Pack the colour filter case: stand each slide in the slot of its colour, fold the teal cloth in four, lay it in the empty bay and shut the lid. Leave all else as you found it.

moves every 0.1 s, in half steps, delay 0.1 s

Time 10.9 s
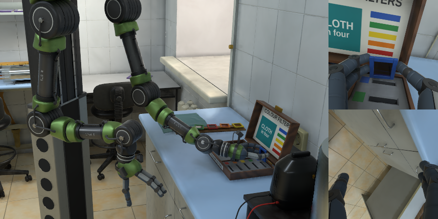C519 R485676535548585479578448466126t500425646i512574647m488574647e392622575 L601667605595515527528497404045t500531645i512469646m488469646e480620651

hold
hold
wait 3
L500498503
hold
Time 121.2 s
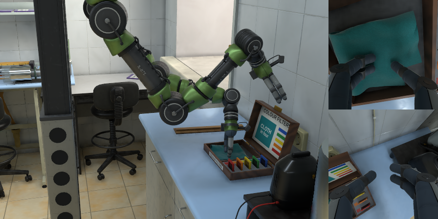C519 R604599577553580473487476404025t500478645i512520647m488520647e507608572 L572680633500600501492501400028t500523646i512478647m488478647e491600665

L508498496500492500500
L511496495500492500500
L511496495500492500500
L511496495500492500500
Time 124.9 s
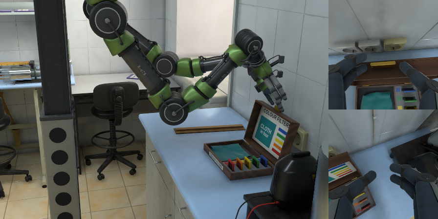C519 R604599577553580473487476404025t500478645i512520647m488520647e507608572 L620625633557581516512511401059t500539646i512462647m488462647e502588661

L500504503t500495500i500505500m500505500
Lt500495500i500505500m500505500
L499500502t500495500i500505500m500505500
Lt500499500i500505500m500505500
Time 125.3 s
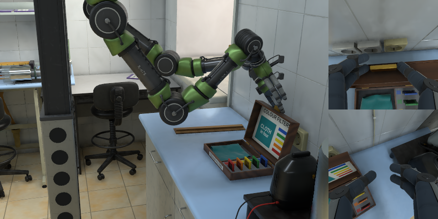C519 R603599577553580473487476404025t500478645i512520647m488520647e507608572 L621627634557581516512511401050t500534646i512467647m488467647e503587661

Lt500498499i500501499m500502499
Lt500493498i500504499m500505499
Lt500487497i500507498m500508498
L494498501t500486497i500508498m500510498
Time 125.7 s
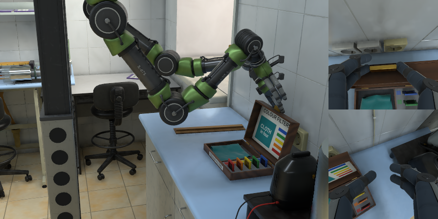C519 R604599577553580473487476404025t500478645i512520647m488520647e507608572 L622627633557581516512511401044t500532645i512471646m488469646e503587661

L486494500500500497500t500486497i500507499m500511498
L474490499501500496500i500505499m500513497
L457486495502500494500
L444484490501500491500
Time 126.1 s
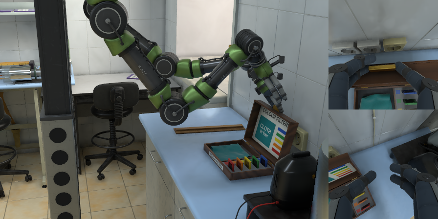C519 R604599577553580473487476404025t500478645i512520647m488520647e507608572 L620626633558580516512511401038t500529645i512479644m488469647e501589661

L425484484504500488500
L411488481503500485500
L398494478505500482500
L390504476505500482500
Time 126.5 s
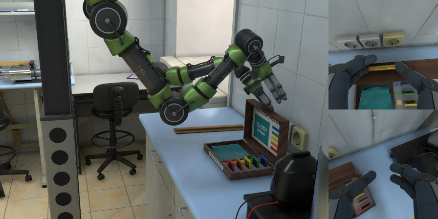C519 R604599577553580473487476404025t500478645i512520647m488520647e507608572 L607624629564575518513512402038t500529645i512480644m488469646e490600660

L382516473507500480500
L380528472507500480500
L380542472505500479500
L385554473505500479500
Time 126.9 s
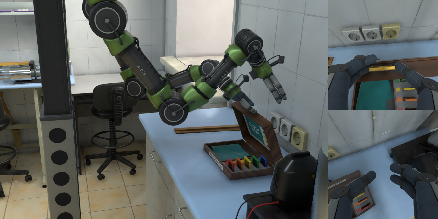C519 R603599577553580473487476404025t500478645i512520647m488520647e507608572 L588626624573565520515514402038t500529645i512480644m488469646e471613661

L391566475505500479500
L398576478505500479500
L409584480507500480500
L419590483507500480500
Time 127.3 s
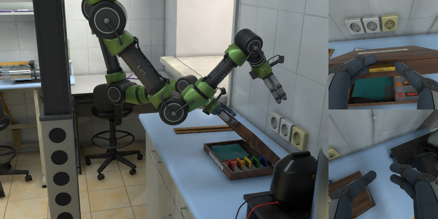C519 R603599577553580473487476404025t500478645i512520647m488520647e508608572 L569637619581555522516515403038t500529645i512480644m488469646e450621665

L430592485507500480500
L439594489504500481500
L452590491503500482500
L462584495504500483500
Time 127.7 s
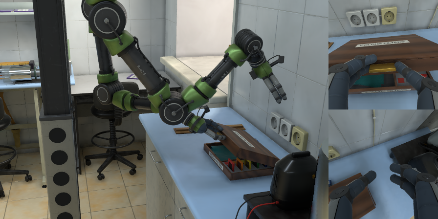C519 R604599577553580473487476404025t500478645i512520647m488520647e508608572 L558653616586544524519517403038t500529645i512480644m488469646e438624671

L472576498505500486500
L480566498504500488500
L486552500
L490542500502500494500
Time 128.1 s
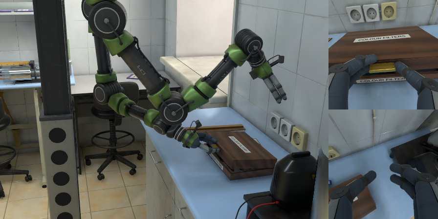C519 R604599577553580473487476404025t500478645i512520647m488520647e508608572 L553665615590536525520517404038t500529645i512480644m488469646e435624672

L494530501
L496522502
hold
L498510503
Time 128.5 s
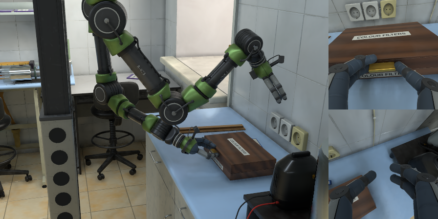C519 R603599577553580473487476404025t500478645i512520647m488520647e508608572 L552670614591533525520517404038t500529645i512480644m488468646e435624672

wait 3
Lt500495499m500508499
Lt500501500m500501500
Lt500502500i500499500m500499500
Lt500503500i500497500m500497500
Lt500504500i500495500m500496500
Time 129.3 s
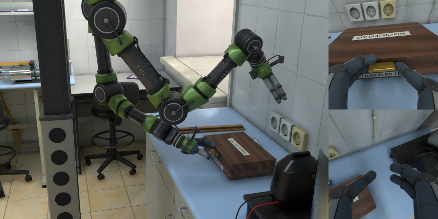C519 R603599577553580473487476404025t500478645i512520647m488520647e508608572 L552670614591533525520518404040t500530645i512480644m488467646e436624671

Lt500506500i500487501m500494500
L497508505i500484502m500493500
Li500481503m500493501
Lt500502501i500483503
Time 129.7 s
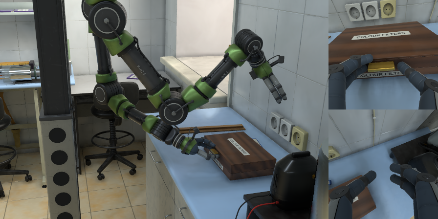C519 R604599577553580473487476404025t500478645i512520647m488520647e508608572 L552670614591533525520518404053t500536645i512471644m488461646e436624671

Li500486502m500499500
L492502501t500504501i500487501m500496500
L480498498t500503500m500496500
L458486490i500495500m500499500
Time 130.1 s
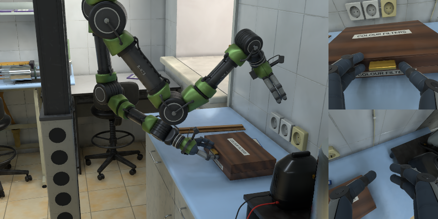C519 R604599577553580473487476404025t500478645i512520647m488520647e508608572 L552671614591534526521518404065t500538646i512454647m488458647e435624672

L432468482i500502500m500503500
L411448477i500508500m500505500
L401428474i500509500m500504500
L408424477
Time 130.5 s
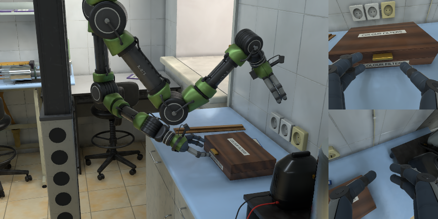C519 R604599577553580473487476404025t500478645i512520647m488520647e508608572 L540665611590534525520517404065t500540646i512456647m488460647e430625676

L429434482
L456454489
L479476495
hold
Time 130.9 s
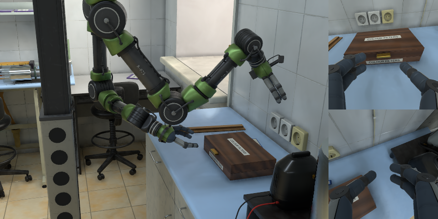C519 R603599577553580473487476404025t500478645i512520647m488520647e508608572 L528654608591534525520517404062t500540646i512460647m488461647e426624682

hold
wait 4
L500500500
hold
hold
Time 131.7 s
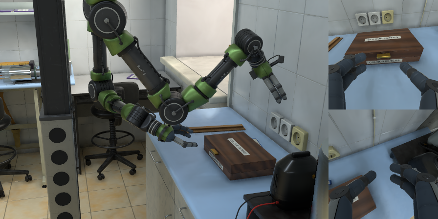C519 R604599577553580473487476404025t500478645i512520647m488520647e508608572 L528654608591534525521517404062t500540646i512460647m488461647e426624682

hold
hold
hold
hold
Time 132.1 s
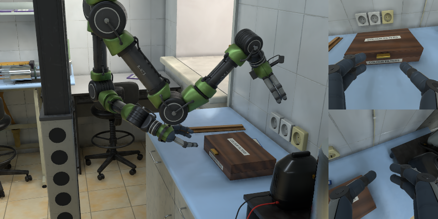C519 R604599577553580473487476404025t500478645i512520647m488520647e508608572 L528654608591534525521517404062t500540646i512460647m488461647e426624682

hold
hold
L497498500
hold
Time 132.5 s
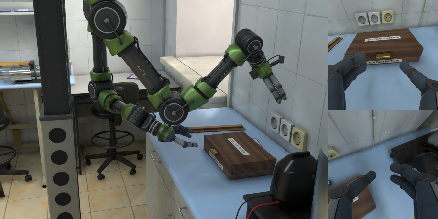C519 R604599577553580473487476404025t500478645i512520647m488520647e508608572 L528654608591534525521517404062t500540646i512460647m488461647e426624682

done
